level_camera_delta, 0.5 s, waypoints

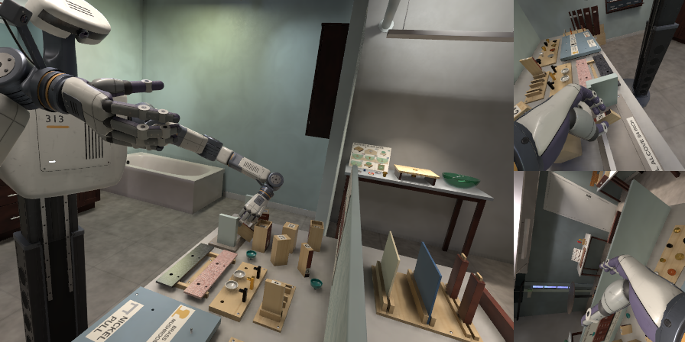R -147 14 440, 88 -12 46, 46 43 -78, 96, tips 15 -12 123, 21 106 124, 4 106 125, -13 107 122, -28 104 102. L -15 483 1059, -44 89 14, 30 0 96, 21, tips 15 -29 124, 24 -65 125, 6 -64 125, -10 -40 66, -21 -39 60. Base. Camera 579, 3 24 97, 99 -11 0

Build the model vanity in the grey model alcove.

R500501500 L498512500501501499494t500496500i500504500m500505500r500500500l500500500 B500500500
